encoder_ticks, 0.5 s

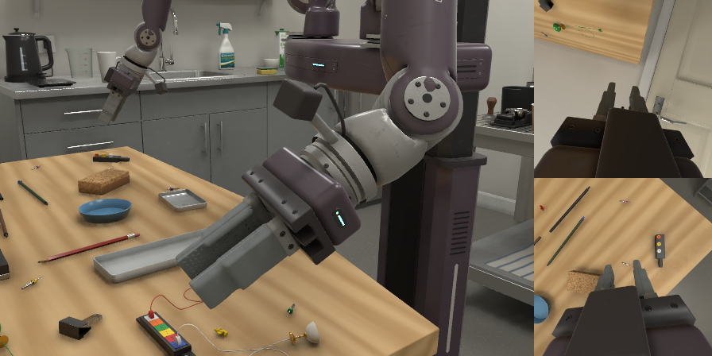R joints 28 42 25 95 -20 -12 13, 506 -404 142, 47 -17 -86, -34 -94 0, 36. L joints 60 53 31 68 -79 -47 -138, 471 582 165, 84 3 -54, -12 98 -13, 28. Torso joints 811. Base. Camera 545 968 355, -30 -91 -27, -95 31 0
2365,2524,2337,3124,1816,1907,2196,36,2733,2655,2404,2818,1153,1513,473,28,811,0,0,2048

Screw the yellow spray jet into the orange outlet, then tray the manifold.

2468,2622,2328,3057,1753,1879,2206,36,2736,2797,2383,2727,825,1324,340,28,811,0,0,2048
